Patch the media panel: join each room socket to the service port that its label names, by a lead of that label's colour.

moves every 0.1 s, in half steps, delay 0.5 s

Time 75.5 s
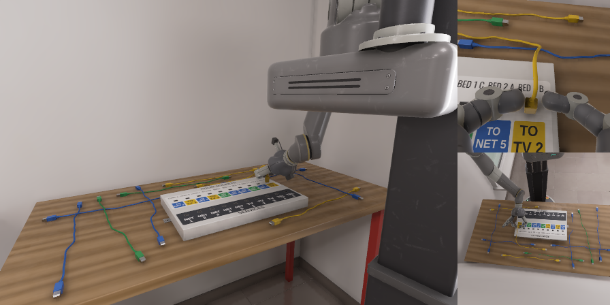C513 R540582503464558574589497546022t500477657i530624658m500522660r470620661e598450471

R445460473493478483500e423422483
R457476482495484486500e442448486
R473488490496490491500e466470491
R488496494498494497500e484486495
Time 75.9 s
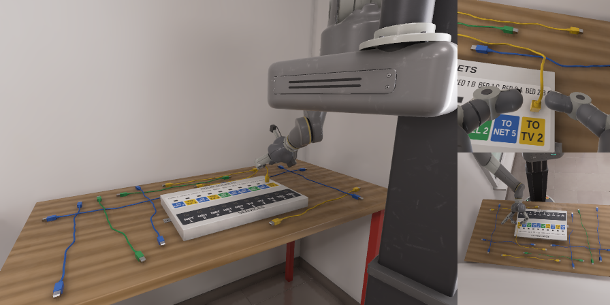C513 R536567498463563568583490554023t500476657i530625657m500522660r470625657e588428469

R497498500e496496498
R500500500
hold
B500500499
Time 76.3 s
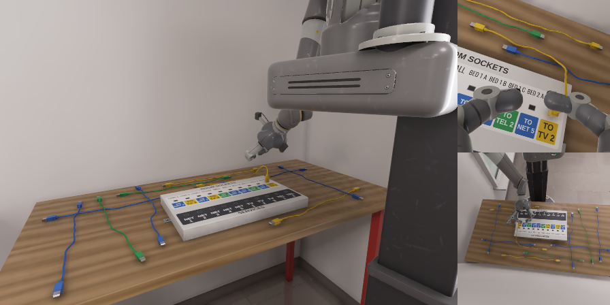C513 R525559492462571560573483567022t500476658i530625657m500522660r470624657e575415466

B500500492
B500500478
R503500500 B500500462
B500500448
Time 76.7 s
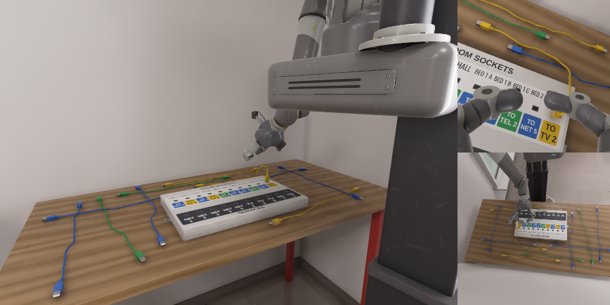C513 R525559492461571559572483567022t500476658i530625657m500522660r470624657e575415465

R503500500 B500500438
B500500433
B500500431
B500500433
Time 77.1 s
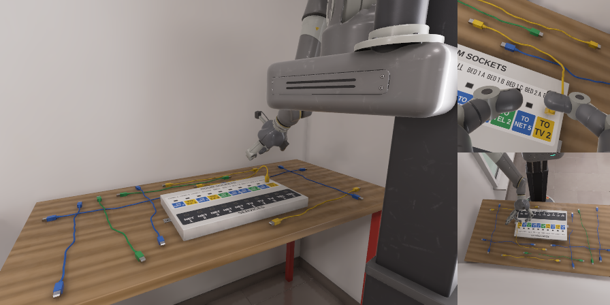C513 R535559496466571562577483561022t500476658i530625657m500522660r470624657e581415465

B500500439
R500500500 B500500448
B500500460
B500500476
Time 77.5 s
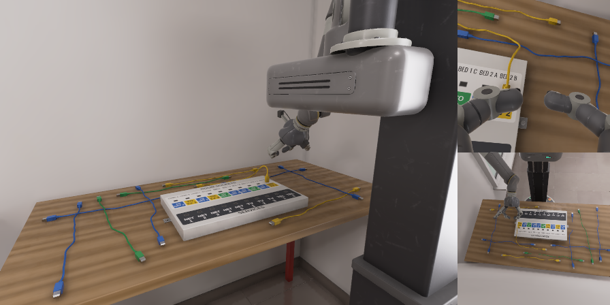C513 R562559501479571568588483544022t500476658i530625657m500522660r470624657e600415462

R497500500 B500500491
R496500501
hold
hold
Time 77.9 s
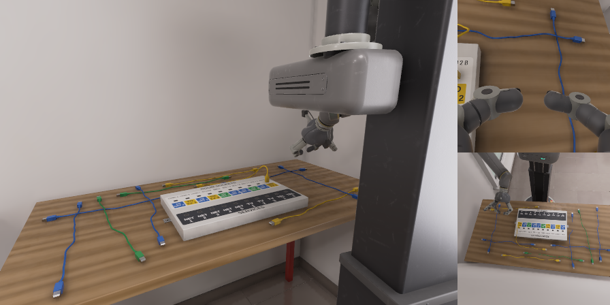C513 R580559501489571570593483532022t500476658i530625657m500522660r470624657e615415456

hold
R485494504
R466488511499498496500
R439488518496490485500e438478521
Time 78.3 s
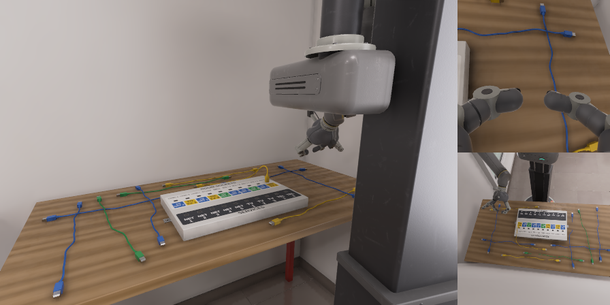C513 R582559501490571570594483530022t500476658i530625657m500522660r470624657e616415456

R415490523492482476500e401472528
R403492524489476471500e392472525
R401494524489474471500e390472519
R402498523487472472500e377476512
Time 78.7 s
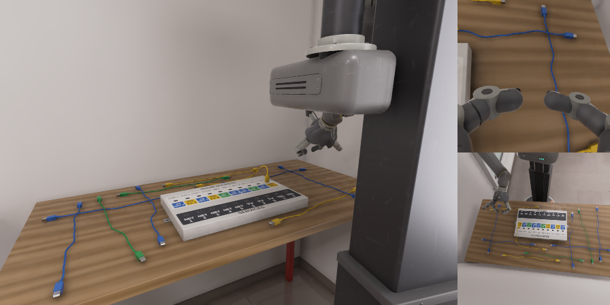C513 R577557503490571569593481532022t500476658i530625657m500522660r470624657e613414457

R399500522487470472500
R395500520485468476500
R394500519485468479500
R397502519483466480500
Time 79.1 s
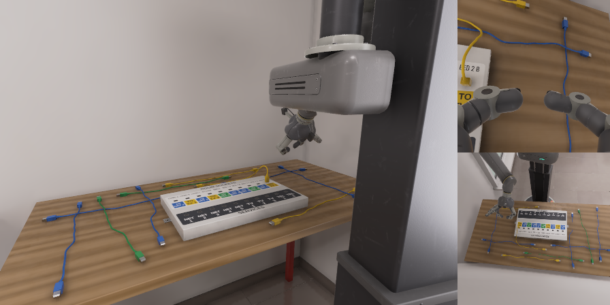C513 R556556508494578562580466550022t500476658i530625657m500522660r470624657e591408462

R397502519483464483500
R396504515482462489500
R395508513482458493500
R395510513482456496500
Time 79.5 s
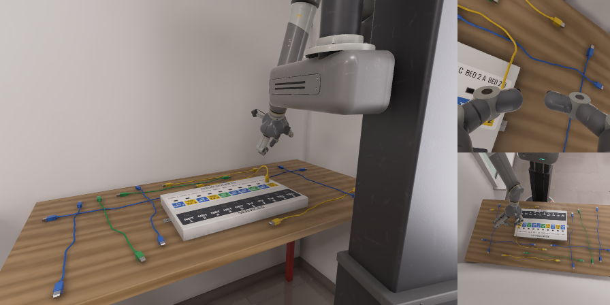C513 R536557512494584553561461569022t500476658i530625657m500522660r470624657e564403461

R391516511478452501500
R390524509477448509500
R399536508477446517500
R413546507481448524500
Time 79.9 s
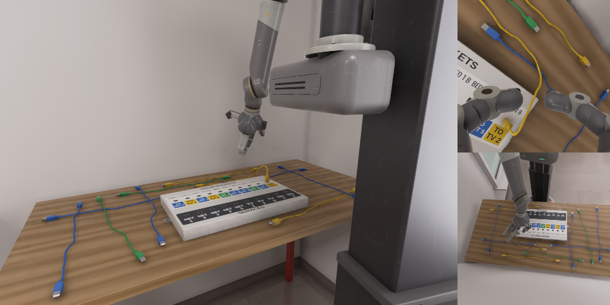C513 R510559515487592537530468590022t500476658i530625657m500522660r470624657e541404456

R430558502483452530500
R447568499485458534500
R467576499489468533500e573628558
R484582502491478529500e558628542
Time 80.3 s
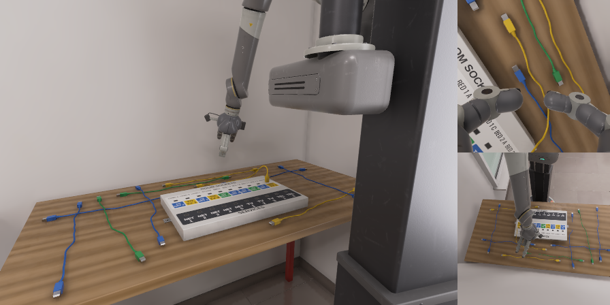C513 R486565516470595513493484599022t500476658i530625657m500522660r470624657e535414461

R493570500495486521500e549604526
R500548500497494512500
R503524500
hold
